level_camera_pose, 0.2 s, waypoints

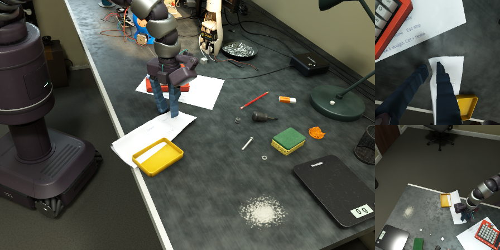R 9 700 884, 13 99 -7, 86 -15 -50, 28. Camera 713, 5 65 76, 100 -8 0
R502675471513599493586485450028

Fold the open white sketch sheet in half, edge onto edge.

R497676472514599495592485463028
